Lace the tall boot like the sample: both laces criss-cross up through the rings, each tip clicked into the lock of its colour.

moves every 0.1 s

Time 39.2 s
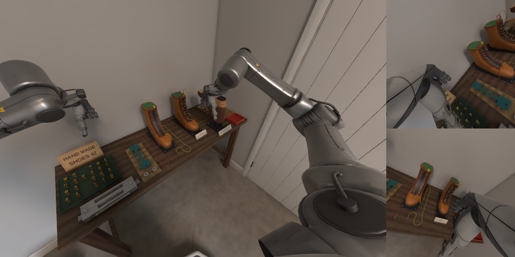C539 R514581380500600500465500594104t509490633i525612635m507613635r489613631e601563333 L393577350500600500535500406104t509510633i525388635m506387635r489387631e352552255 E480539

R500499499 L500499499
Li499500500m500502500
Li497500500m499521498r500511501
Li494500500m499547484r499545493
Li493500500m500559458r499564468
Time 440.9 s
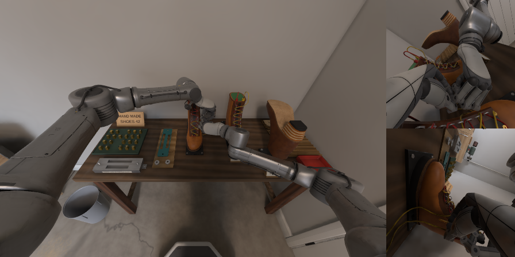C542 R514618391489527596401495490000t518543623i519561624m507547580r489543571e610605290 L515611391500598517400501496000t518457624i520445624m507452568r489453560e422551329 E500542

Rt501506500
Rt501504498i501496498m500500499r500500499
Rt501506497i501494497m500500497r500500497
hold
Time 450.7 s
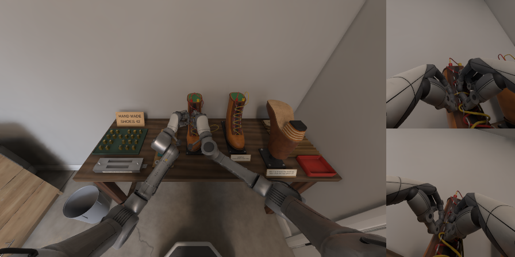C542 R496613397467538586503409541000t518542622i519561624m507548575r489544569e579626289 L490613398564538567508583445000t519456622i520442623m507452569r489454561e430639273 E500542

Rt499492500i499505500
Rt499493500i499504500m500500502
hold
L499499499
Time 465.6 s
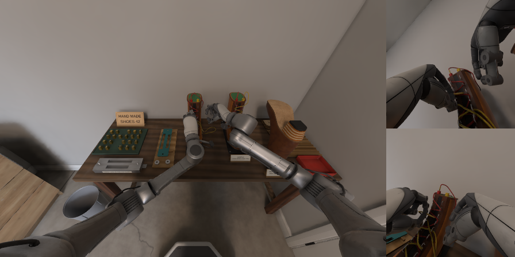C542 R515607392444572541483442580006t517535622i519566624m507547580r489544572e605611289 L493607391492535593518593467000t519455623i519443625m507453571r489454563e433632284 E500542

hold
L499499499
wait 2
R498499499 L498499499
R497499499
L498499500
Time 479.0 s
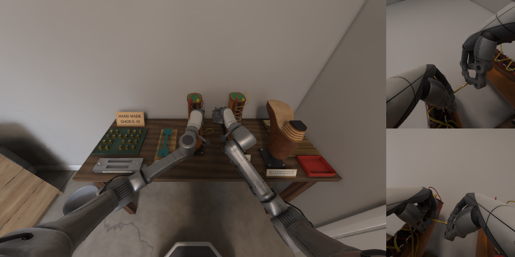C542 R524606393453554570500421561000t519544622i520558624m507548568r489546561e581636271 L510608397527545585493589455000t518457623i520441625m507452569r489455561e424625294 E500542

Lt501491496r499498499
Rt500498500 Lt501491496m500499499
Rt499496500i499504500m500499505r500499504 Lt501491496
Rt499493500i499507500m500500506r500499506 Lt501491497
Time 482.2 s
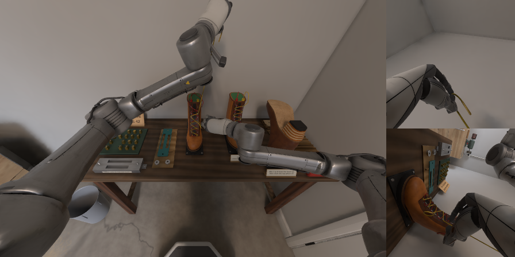C542 R519600372500535594400497501005t517535622i519566624m507547580r489543571e623585292 L520505397518523596459590486000t518457624i520442625m507451567r488453560e428563329 E500542

R494500498504491496500 L502455499501500501500t501490496e506466504
R497499498503493499500 L503462498t501490496e507470503
L502474498t501490496
L500484498t501490496
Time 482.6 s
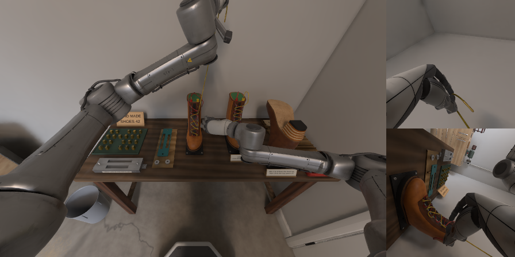C542 R517600372491531595400500491005t517535622i519566624m507547580r489543571e624583291 L522490398518523596458590486000t518459624i520443625m507451567r488453560e430550330 E500542

L499489498t501490496
Lt502488496
Lt502486495
Lt502485495
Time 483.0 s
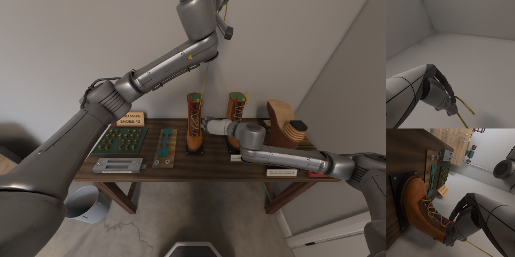C542 R517600372491531595400500491005t517535622i519566624m507547580r489543571e624583291 L522488397518523596458590486000t517463625i521447623m507451567r488453560e431549330 E500542

R499499498 Li500504498
hold
Lt502483494
Lt503483494i501504498
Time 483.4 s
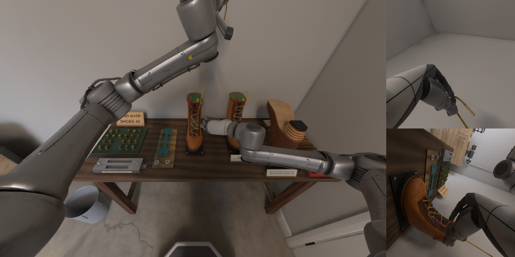C542 R517600372491531595400500491005t517535622i519566624m507547580r489543571e624583291 L522488397518523596458590487000t517463626i520448622m507451567r488453560e431549330 E500542

Lt503483494
hold
Rt500502500i500497499
Rt500503499i500496498m500500499 Lt503482494
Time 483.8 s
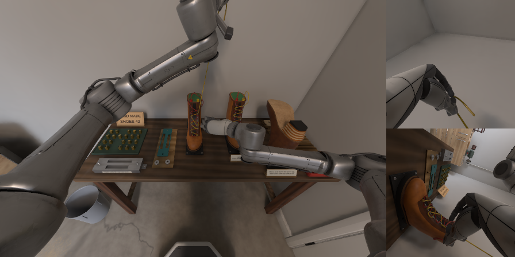C542 R517600372491531595400500491004t517536622i519565624m507547580r489543571e624583291 L522488397518523596458590487000t517463626i521449622m507451567r488453560e431549330 E500542

Rt500501500i500499500m499500500
Rt500501500i500499500 Lt503482493
R498499499501499498500t500505499i501496499m500500499r500500499 Lt503482493i501504497
R495502501502497492500t500499500i499500500m500500501r500500501 Lt503482493
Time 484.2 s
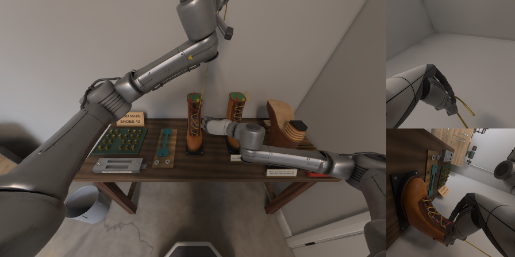C542 R517600372491531595400501490001t518538622i519563623m506547580r489543571e624583291 L522488397518523596458590487000t517463626i521449622m507451567r488453560e431549330 E500542

R491505502503494486500t500500501i499500500 Lt503482493
R487509504504492479500i499502501m500500501r500500501 Lt503482493
R486511506505490474500 Lt503482493
R486511506506489472500 Lt503482493
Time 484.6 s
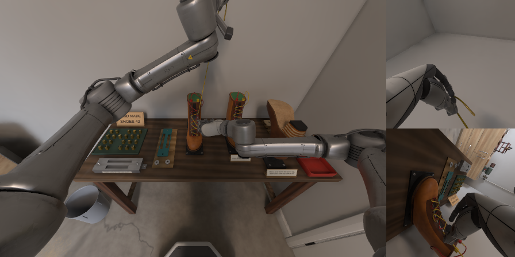C542 R511604375488526596409535479001t518538623i519564624m507547580r489543572e620569301 L522488397518523596458590487000t517463626i521448622m507451567r488453560e431549330 E500542

R486510506505490473500 Lt503482493
R486510507504491476500 Lt503482493
R487511508503493480500 Lt503482493
R487512510502494484500 Lt503482493
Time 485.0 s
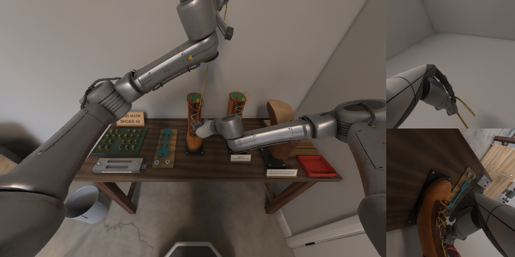C542 R506610378485524596429564472001t518538623i519564624m507547580r489543572e609553313 L522488397518523596458590487000t517463626i521448622m507451567r488453560e431549330 E500542

R487512511502495487500 Lt503482493
R487512511502496488500 Lt503482493
R488511510502496489500 Lt503482493
R490508508501497492500 Lt503482493
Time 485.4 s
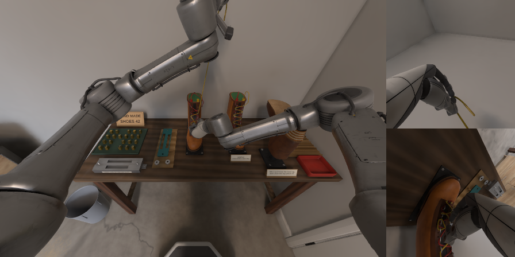C542 R500615384482524596443576470001t518538623i519564624m507547580r489543572e598548319 L522488397518523596458590487000t517463626i521448622m507451567r488453560e431549330 E500542

R494505505501498495500 Lt503482493
R497502501 Lt503482493
R499499499500500499500 Lt503482493
Lt503482493
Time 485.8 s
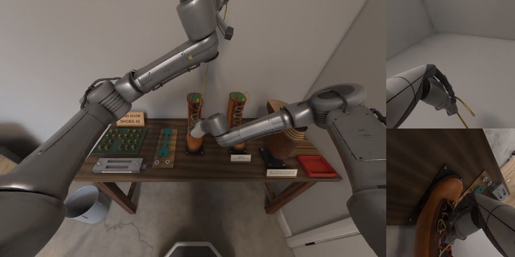C542 R499616385482524595446579470001t518538623i519564624m507547580r489543572e595547321 L522488397518523596458590487000t517463626i521448622m507451567r488453560e431549330 E500542

Lt503482493
Lt503482493
Lt503482493
R500499497 Lt503482493
Lt503482493
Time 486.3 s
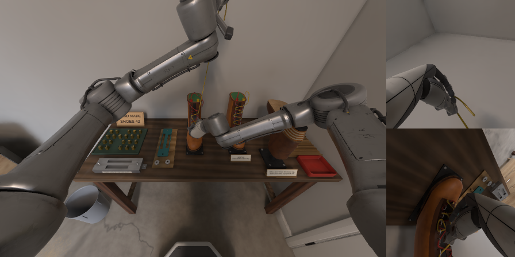C542 R499617385482524595446578470001t518538623i519564624m507547580r489543572e595546321 L522488397518523596458590487000t517463626i521448622m507451567r488453560e431549330 E500542

Lt503482493
Lt503482493
Lt503482493
Lt503482493
R499499501 Lt503482493
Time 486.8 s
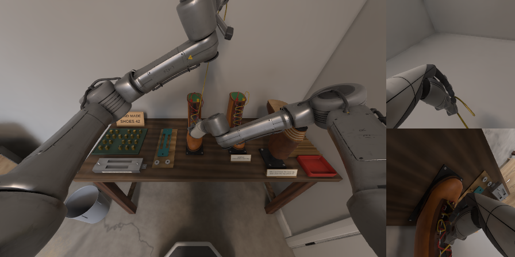C542 R500617385482524595446578470001t518538623i519564624m507547580r489543572e595547321 L522488397518523596458590487000t517463626i521448622m507451567r488453560e431549330 E500542

R499501505 Lt503482493
R499502508 Lt503482493
R500503509 Lt503482493
R499503506 Lt503482493
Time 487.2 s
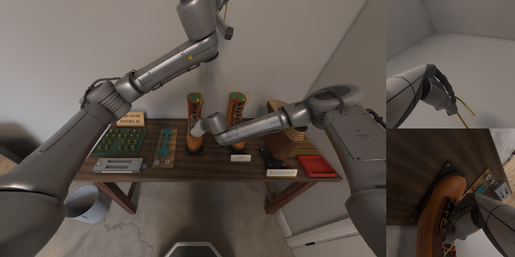C542 R499618389482524595446578470001t518538623i519564624m507547580r489543572e594547322 L522488397518523596458590487000t517463626i521448622m507451567r488453560e431549330 E500542

R499502504 Lt503482493
Lt503482493
R500500501t500500499 Lt503482493
Lt503482493
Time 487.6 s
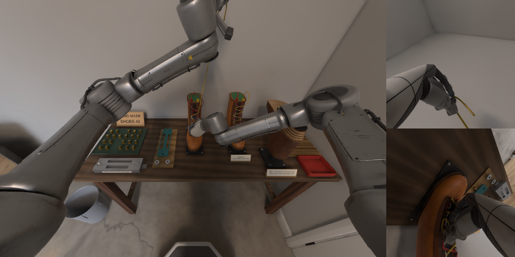C542 R499619390482524595446578470001t518538623i519563624m507547580r489543572e593548322 L522488397518523596458590487000t517463626i521449622m507451567r488453560e431549330 E500542

Rt500502499i500499500 Lt503482493
Rt501505500i501496500 Lt503482493
Rt501504500i501496500 Lt503482493
Rt501504500i501495500 Lt503482493
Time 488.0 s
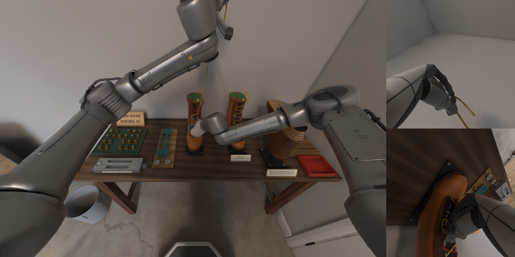C542 R499619390482524595446578470000t518541622i519561624m507547580r489543572e593548322 L522488397518523596458590487000t517463626i521448622m507451567r488453560e431549330 E500542

Rt500504500i500495500 Lt503482493
Rt501504500i500495500 Lt503482493
Rt501504500i501495499 Lt503482493
Rt501505500i501495499 Lt503482493
Rt501505500i501494498 Lt503482493
